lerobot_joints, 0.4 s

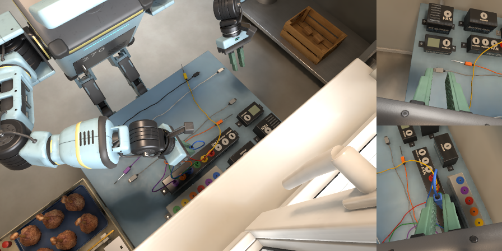R joints 132 26 -95 85 105 -59 -25, 610 -22 232, 24 49 -84, 97 -18 17, 12. L joints 144 80 -108 134 71 -69 52, 474 332 200, 57 -7 -82, -10 -99 1, 22. Torso joints 376. Base. Camera 780 -191 991, -28 27 -92, 64 77 3
{"right_j1.pos": 132.0, "right_j2.pos": 25.8, "right_j3.pos": -95.1, "right_j4.pos": 84.8, "right_j5.pos": 104.5, "right_j6.pos": -58.7, "right_j7.pos": -24.6, "right_grip.pos": 11, "left_j1.pos": 144.4, "left_j2.pos": 80.3, "left_j3.pos": -107.5, "left_j4.pos": 134.4, "left_j5.pos": 71.4, "left_j6.pos": -69.2, "left_j7.pos": 52.3, "left_grip.pos": 20, "t1.pos": 375.5, "forward.pos": 0.0, "left.pos": 0.0, "turn_left.pos": 0.0}

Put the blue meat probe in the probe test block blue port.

{"right_j1.pos": 122.0, "right_j2.pos": 16.7, "right_j3.pos": -89.1, "right_j4.pos": 63.1, "right_j5.pos": 109.5, "right_j6.pos": -51.1, "right_j7.pos": -34.5, "right_grip.pos": 0, "left_j1.pos": 144.5, "left_j2.pos": 80.3, "left_j3.pos": -107.5, "left_j4.pos": 134.4, "left_j5.pos": 71.5, "left_j6.pos": -69.2, "left_j7.pos": 52.3, "left_grip.pos": 20, "t1.pos": 375.0, "forward.pos": 0.1, "left.pos": 0.0, "turn_left.pos": 0.0}
